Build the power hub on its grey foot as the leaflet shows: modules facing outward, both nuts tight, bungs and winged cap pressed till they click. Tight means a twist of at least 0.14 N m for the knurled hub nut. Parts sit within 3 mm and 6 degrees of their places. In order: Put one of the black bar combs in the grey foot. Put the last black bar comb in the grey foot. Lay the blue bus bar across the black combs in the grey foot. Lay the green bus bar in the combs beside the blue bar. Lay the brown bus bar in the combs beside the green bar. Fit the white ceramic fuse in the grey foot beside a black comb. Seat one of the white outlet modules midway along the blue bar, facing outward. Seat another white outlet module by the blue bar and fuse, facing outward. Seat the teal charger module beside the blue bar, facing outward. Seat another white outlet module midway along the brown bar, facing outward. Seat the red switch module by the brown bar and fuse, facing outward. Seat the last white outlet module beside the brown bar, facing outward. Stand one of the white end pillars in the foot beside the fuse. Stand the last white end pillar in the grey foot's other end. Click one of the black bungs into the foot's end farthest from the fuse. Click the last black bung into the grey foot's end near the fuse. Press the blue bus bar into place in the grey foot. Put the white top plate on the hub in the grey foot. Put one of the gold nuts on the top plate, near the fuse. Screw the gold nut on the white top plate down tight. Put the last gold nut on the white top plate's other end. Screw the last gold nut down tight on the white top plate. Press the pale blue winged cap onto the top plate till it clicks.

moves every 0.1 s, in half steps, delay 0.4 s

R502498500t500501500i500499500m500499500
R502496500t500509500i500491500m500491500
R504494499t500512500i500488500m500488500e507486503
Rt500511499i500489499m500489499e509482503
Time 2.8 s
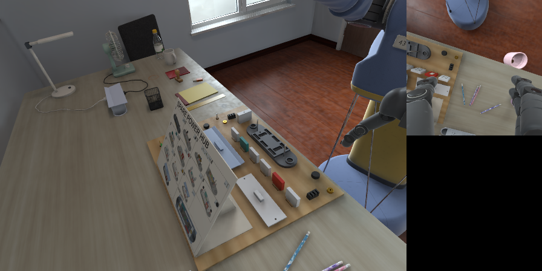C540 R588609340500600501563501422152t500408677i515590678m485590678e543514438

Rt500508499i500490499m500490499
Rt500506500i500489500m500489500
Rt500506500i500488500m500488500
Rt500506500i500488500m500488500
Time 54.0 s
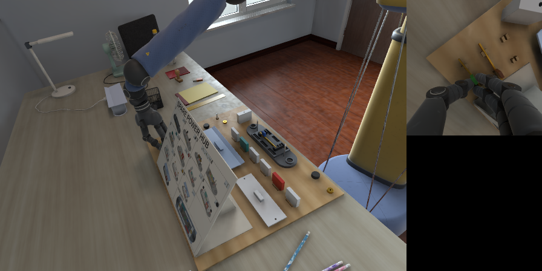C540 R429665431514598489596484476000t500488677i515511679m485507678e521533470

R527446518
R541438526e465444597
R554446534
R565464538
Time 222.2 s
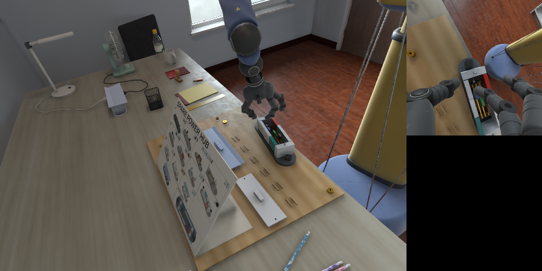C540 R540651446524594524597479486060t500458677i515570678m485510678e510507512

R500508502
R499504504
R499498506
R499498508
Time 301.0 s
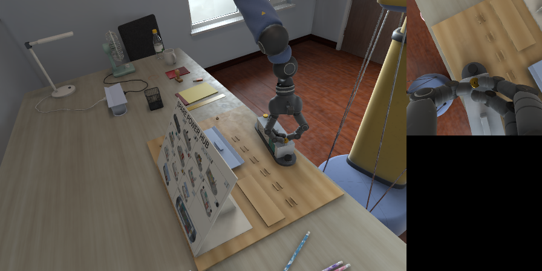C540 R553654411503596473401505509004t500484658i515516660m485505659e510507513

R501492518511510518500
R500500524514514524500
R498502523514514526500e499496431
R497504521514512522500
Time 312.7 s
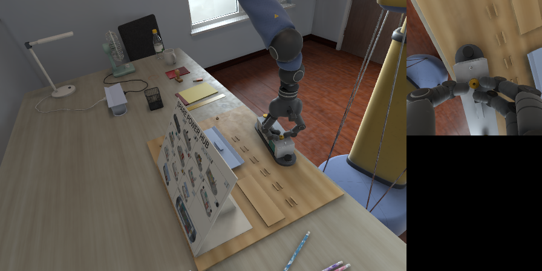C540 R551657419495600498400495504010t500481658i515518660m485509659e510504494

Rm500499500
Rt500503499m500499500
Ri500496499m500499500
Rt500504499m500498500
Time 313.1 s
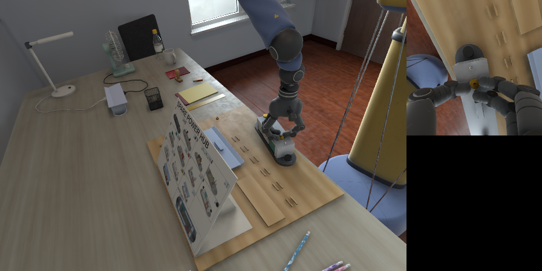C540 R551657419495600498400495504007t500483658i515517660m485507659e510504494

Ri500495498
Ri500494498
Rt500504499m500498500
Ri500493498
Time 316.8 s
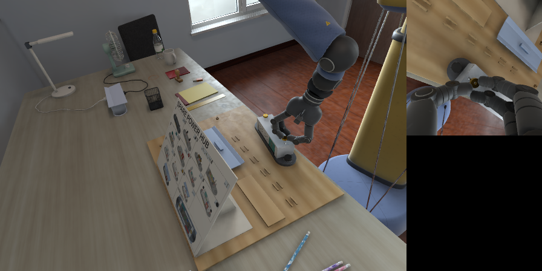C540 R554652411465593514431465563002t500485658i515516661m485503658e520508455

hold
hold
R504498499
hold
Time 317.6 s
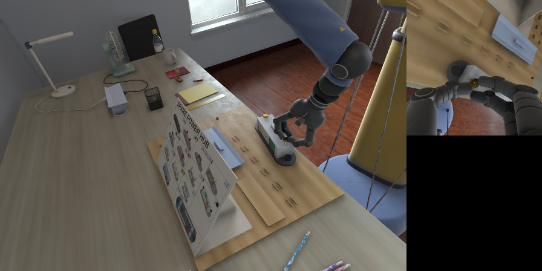C540 R554652410463591517436462567002t500485658i515516661m485503658e521508451

R504510497
R504508499
R502504500500508500500
R502504500500516500500
R504502497500522500500e506494485
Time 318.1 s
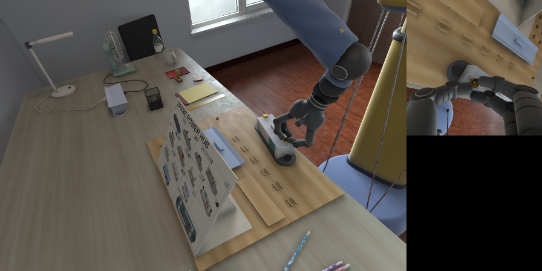C540 R554654410463591517436462567002t500485658i515516661m485503658e522509450

R506502497500524500500e509476470
R504500497500516500500t500502500
hold
hold
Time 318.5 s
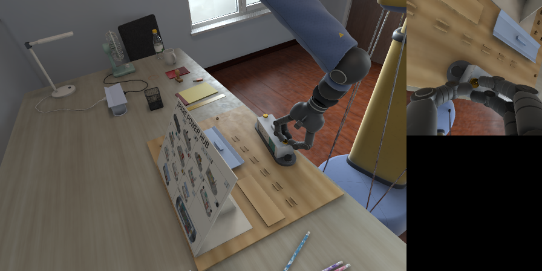C540 R554655410464591519441462571002t500485658i515516661m485503658e522510449

hold
hold
hold
hold
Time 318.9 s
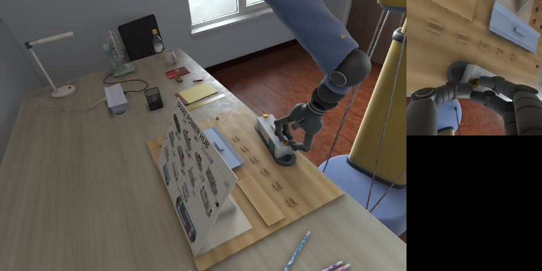C540 R554656410467592522448462577002t500486658i515516661m485503658e523507447

R504502499500524500500
R504502497500550500500e503508495
R503502495500568500500e507492483
R503502493500578500500
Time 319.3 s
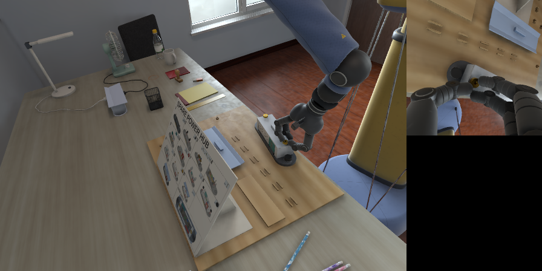C540 R554655410467592522448462577002t500486658i515516661m485503658e523507446

R501502494500582500500e496516513
R501500496500584500500
R499500496502582500500e490508526
R499500496500582498500e487504531
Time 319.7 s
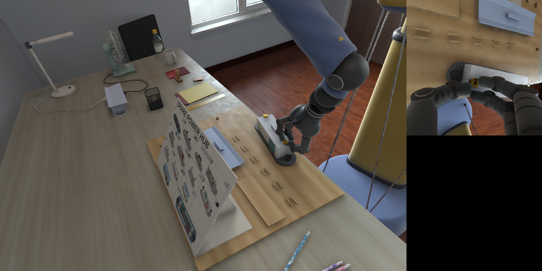C540 R554656410476592532478462590002t500485658i515516661m485503658e524506445

R499500496500584500500
R500500498500578500500
R500500500500550500500
hold
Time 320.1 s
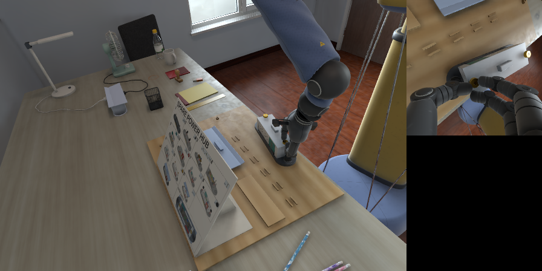C540 R555656408499591541532462587002t500485658i515516661m485503658e521508450

hold
hold
hold
Rt500502500i500496498
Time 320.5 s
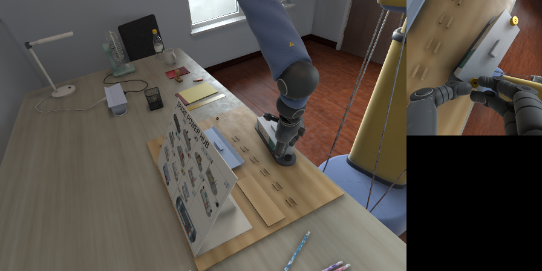C540 R554656408516591537567462564002t500485658i515516661m485503658e518511459

Rt500499500i500499500
Rt500498500i500502500m500502500
Rt500497500i500503500m500503500
Rt500496500i500505500m500505500
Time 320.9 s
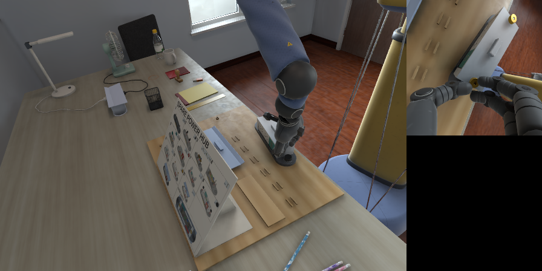C540 R554656408516591537567462564003t500484658i515516661m485503658e518511459

Rt500491502i500508500m500513501
Rt500489503i500505500m500515502
Rt500489503i500502500m500513502
Rt500491502
Rt500493502
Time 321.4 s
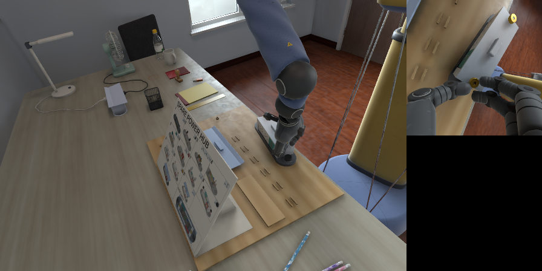C540 R555656408516591537567462564011t500481657i515521661m485509658e518512459

R502500502496476499500
R503498506486432502500e501470484
R505496507478400502500t500500501
R505494505473386498500t500506499e492450503
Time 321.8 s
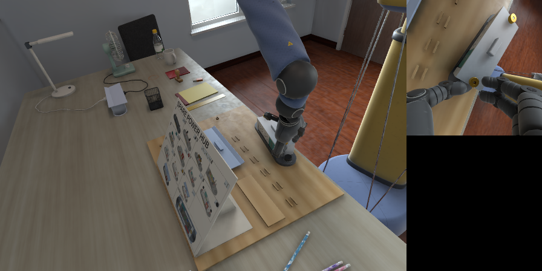C540 R555656408516592537567462564027t500473657i515523661m485522660e518512459

R503494506477390494500
R499496504480398491500
R498498502482406489500t500502500e484468541
R498498500486410486500
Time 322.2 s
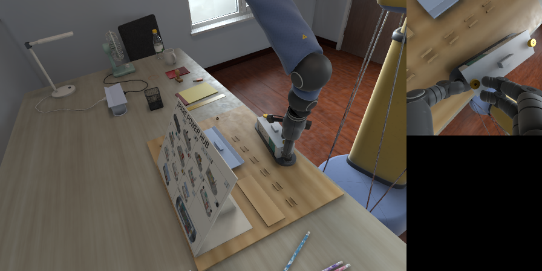C540 R554656409496596528516473595028t500472659i515523661m485522660e518504458

R500496500487412484500
R502496500492410485500
R502498502496404490500
R502498500499398496500
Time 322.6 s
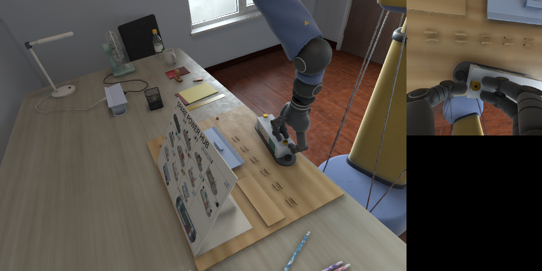C540 R553656409491599510448487584024t500476659i515523661m485522660e515496464

R504500501500398500500
R505500503500406500500e507468479
R502498502500436500500
R500498500500474500500
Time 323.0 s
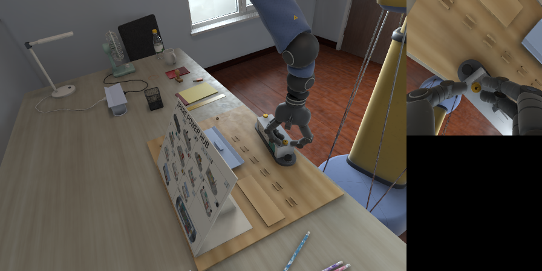C540 R553656408495600502405494532024t500476659i515523661m485522660e514491467

hold
R502498502
Rt500503500i500496499m500497500
Rt500505500i500494499m500495500
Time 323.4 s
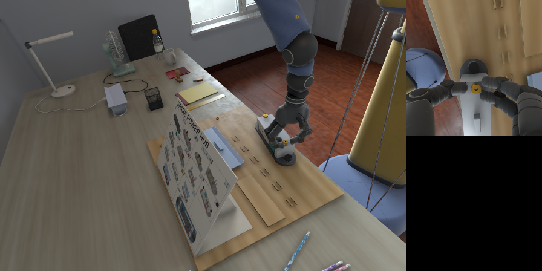C540 R553656409494600499401494486024t500476659i515523661m485522660e515486464

hold
Rt500504500i500495500m500495500
Rt500503500i500495500m500495500
Rt500503500i500495500m500495500
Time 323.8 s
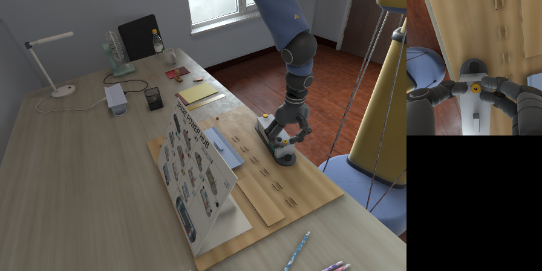C540 R553656409495600499401494486019t500479659i515520660m485520660e515486464

Rt500504500i500495500m500501500
Rt500499499i500495500
Rt500500499i500500499m500498499
Rt500502498i500499499m500495498
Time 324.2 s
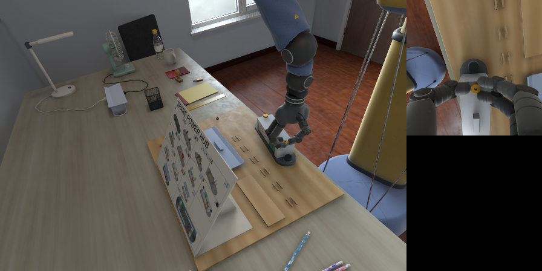C540 R553656409495600499401494486010t500482659i515514660m485515660e515486464

R504498499500504500500i500500499
R504498499500536500500t500503499i500499499e484552551
R502498500500574500500t500503499i500498499e479588580
R500498500500598500500m500495498
R502498500500602500500t500503498i500498499
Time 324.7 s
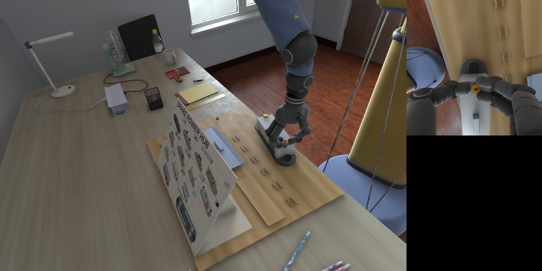C540 R553656409495600499401495487009t500483658i515512660m485515660e515486464

R502496498500602502500t500504498i500498499
R502498498500602502500
R502498498500604500500
R502498500500606500500e500536524
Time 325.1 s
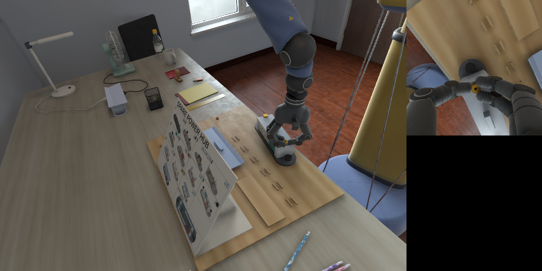C540 R553656409495600502408495538007t500483658i515511659m485515660e512500476

R502498500500606500500
R502498500500606500500
R502498502500608500500e501534530
R502498502500608500500
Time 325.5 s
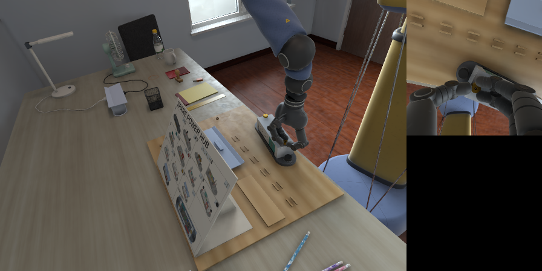C540 R553657408498600505458495590007t500484658i515511659m485515660e512507481

R502498502500610500500
R502498502500608500500e502532536
R502498502500608500500
R502498500500606500500
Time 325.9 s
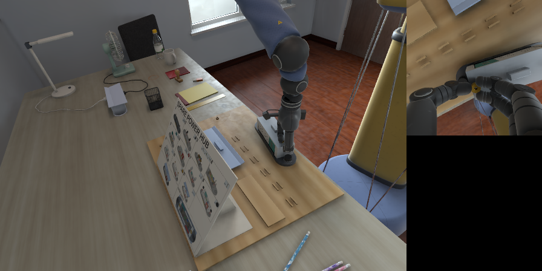C540 R553657408502600506534494594007t500484658i515511659m485515660e512513487

R502498502500606500500e504530538
R502498502500606500500
R502498502500604500500
R502498502500604500500e505526534
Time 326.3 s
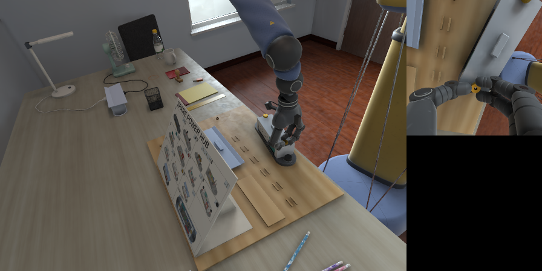C540 R552657409506600503590494544007t500484658i515511659m485514660e512520495

R504498501500602500500
R504498499500602500500
R502498500500598500500e505520521
R502498500500592500500e502506510
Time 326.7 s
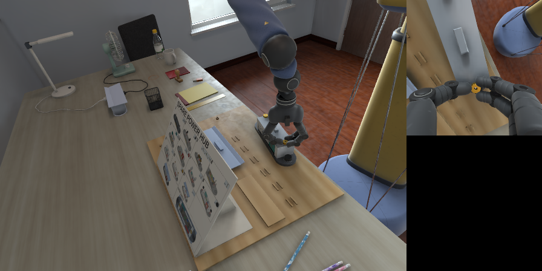C540 R552657409506600499595494470007t500484658i515511659m485514660e513525503

R502498500500590500500
R502498500500592500500e506516511
R502498500500594500500
R502498500500596502500
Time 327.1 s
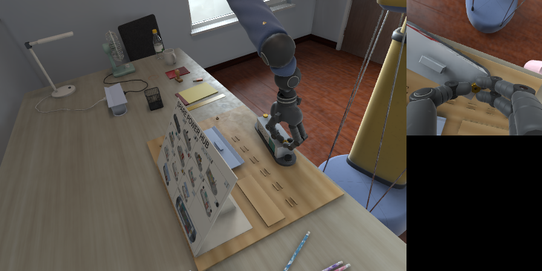C540 R553657409504600495552494415007t500484658i515511659m485514660e514529506

R502498500500596500500e507522503
R502498500500598500500
R502498500500596500500
R502498500500590500500e507516493
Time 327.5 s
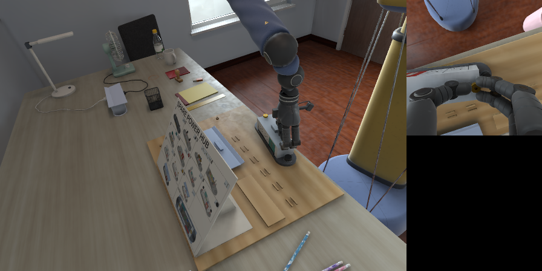C540 R553657409500600494488494401007t500484658i515511659m485514660e516533508

R500498500502558500500
hold
hold
hold
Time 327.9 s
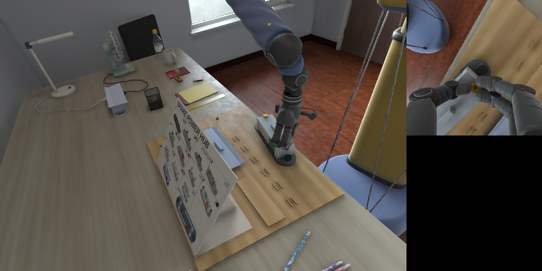C540 R554657409497600495428494431007t500484658i515511659m485514660e517537507

Rt500502499i500499499m500498499
Rt500499500i500499500m500499500
Rt500498500i500502500m500502500
Rt500497500i500503500m500503500
Rt500497500i500505500m500505500
hold
Rm500502500
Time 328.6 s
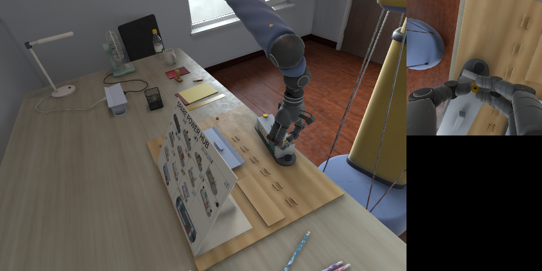C540 R553657409496600497417495445009t500482658i515512659m485514660e517537506

Ri500502500
R502496500500480502500i500501500
R502494500500444502500
R502494500500416500500i500501500
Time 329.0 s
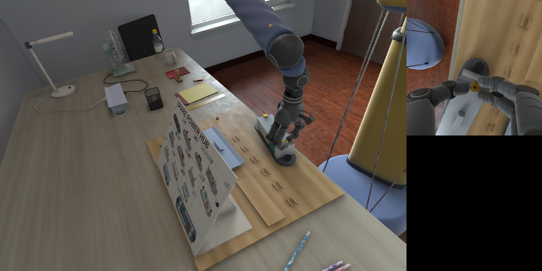C540 R553657409496600497417495445016t500479658i515516659m485519660e517537506

R500494502500404500500e492478513
R500496502500404500500i500502501m500501500
R500496500500404500500
R502498498500404500500e492476501
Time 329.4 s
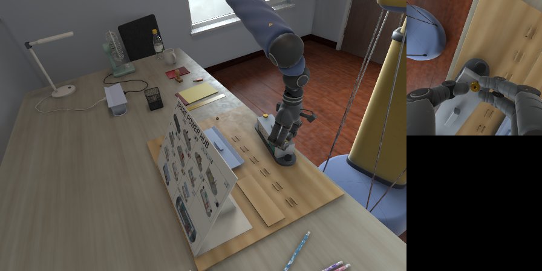C540 R553656409497600496440495420017t500479658i515517659m485519660e516536507

R500496498500404500500
R502496498500404500500
R502496498500402500500e492474489
R502498500500400500500
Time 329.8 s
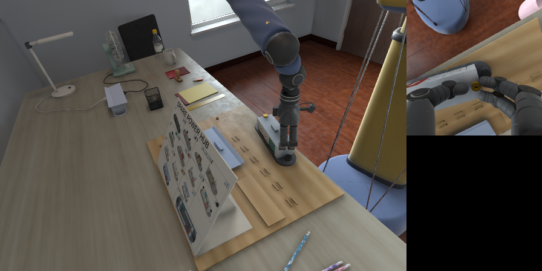C540 R553656409501600494505494400018t500479658i515519660m485519660e515531508

R500496498500400500500
R502498498502400500500
R501498496502398500500e495474466
R503496495500396500500
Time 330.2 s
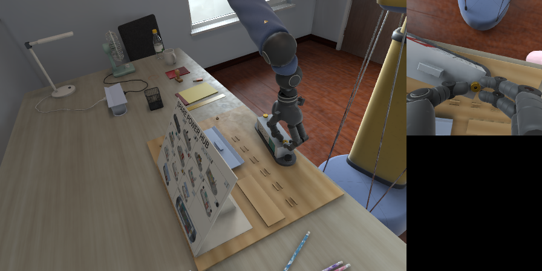C540 R552656409504600496569494428018t500479658i515519660m485520660e513526504

R504496497500398500500e496470464
R504498499500396502500
R503496495500392502500
R506498497500392500500e498470462
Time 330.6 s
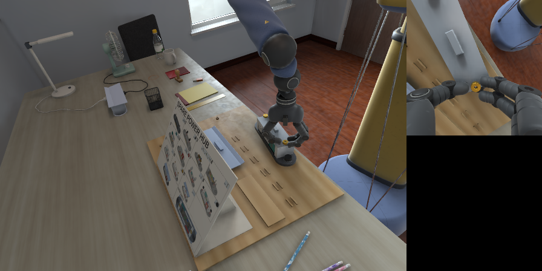C540 R552656408506600500600494493018t500479658i515519660m485520660e512521498

R506496497500392500500
R506496499500392502500
R504496499500392502500e502470461
R506498499500392500500
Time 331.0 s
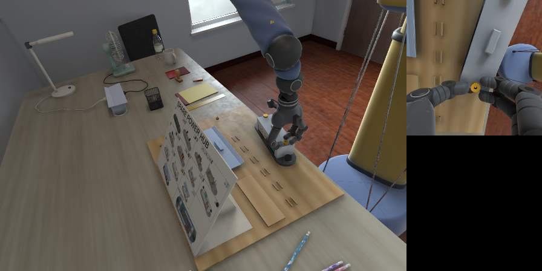C540 R553656408505600504577494564018t500479658i515519660m485520660e512515490

R506496499500390500500
R506498501500392500500e501468471
R504498501500394502500
R504498501500394502500
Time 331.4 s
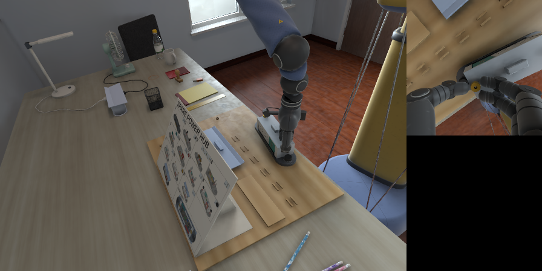C540 R553656408500600506509494599018t500479658i515519660m485520660e512508482

R504498501500396500500
R504500501500396500500e501470484
R504500501500420500500
R504500499500458500500
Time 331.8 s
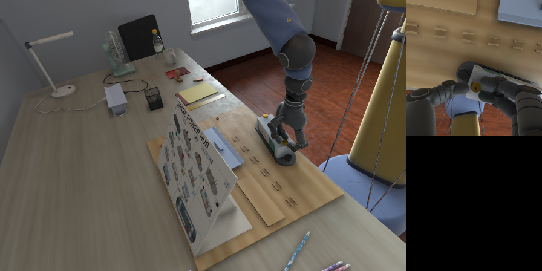C540 R553656408496600504437494577018t500479658i515519660m485520660e512501476

R502498500
hold
hold
Rt500505500i500495500m500495500
